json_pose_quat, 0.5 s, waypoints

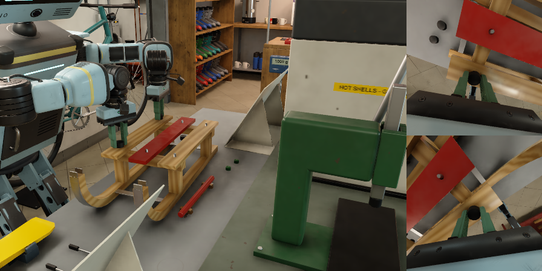R 440 -25 980, 0 0 -100, -42 -91 0, 26. L 428 254 981, 1 0 -100, 16 -99 0, 26. Base. Camera 1095 -905 1436, -36 85 -38, 92 39 1
{"right": {"position": [0.440, -0.025, 0.980], "rotation": [0.000, -0.976, 0.216, 0.002], "gripper": 0.026}, "left": {"position": [0.428, 0.254, 0.981], "rotation": [0.000, 0.997, 0.078, 0.003], "gripper": 0.026}, "base": [0.000, 0.000, 0.000]}

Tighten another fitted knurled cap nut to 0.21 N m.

{"right": {"position": [0.443, -0.025, 0.980], "rotation": [0.002, -0.757, 0.654, 0.003], "gripper": 0.000}, "left": {"position": [0.427, 0.254, 0.980], "rotation": [-0.001, 0.914, -0.405, 0.001], "gripper": 0.000}}
